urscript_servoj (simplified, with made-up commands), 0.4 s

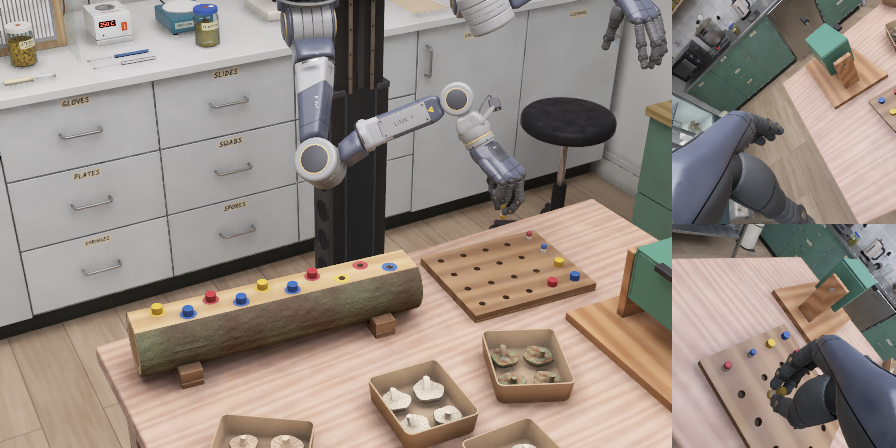R joints 15 43 -65 99 20 -84 36, 485 22 977, 1 0 -100, 92 38 1, 4, tips 15 37 124, 24 54 125, 6 57 125, -9 41 59, -21 39 54. L joints -29 104 62 104 -74 -104 -71, 458 320 1236, 0 0 -100, -100 0 0, 96, tips 15 12 123, 21 -106 124, 4 -106 125, -13 -107 122, -28 -104 102. Torso joints 654. Base. Camera 1801 -1053 1915, -76 40 -51, 47 88 -1
right: servoj([0.2685, 0.7532, -1.1305, 1.7291, 0.3414, -1.4604, 0.6269])
right: rq_move(245)
right: set_thumb([0.015, 0.037, 0.124])
right: set_index([0.024, 0.054, 0.125])
right: set_middle([0.006, 0.057, 0.125])
right: set_ring([-0.009, 0.041, 0.059])
right: set_little([-0.021, 0.039, 0.054])
left: servoj([-0.5002, 1.8154, 1.0841, 1.8233, -1.2919, -1.8139, -1.2466])
left: rq_move(0)
left: set_thumb([0.015, 0.012, 0.123])
left: set_index([0.021, -0.106, 0.124])
left: set_middle([0.004, -0.106, 0.125])
left: set_ring([-0.013, -0.107, 0.122])
left: set_little([-0.028, -0.104, 0.102])
set_torso([0.654])
set_base([0.000, 0.000, 0.0000])

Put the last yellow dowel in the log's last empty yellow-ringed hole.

right: servoj([0.4394, 0.8098, -1.0547, 1.8498, 0.4253, -1.6143, 0.5888])
right: rq_move(255)
right: set_thumb([0.016, 0.044, 0.122])
right: set_index([0.023, 0.051, 0.125])
right: set_middle([0.006, 0.054, 0.124])
right: set_ring([-0.010, 0.041, 0.059])
right: set_little([-0.021, 0.040, 0.053])
left: servoj([-0.4998, 1.8163, 1.0831, 1.8228, -1.2927, -1.8148, -1.2466])
set_base([0.000, 0.000, -0.0001])
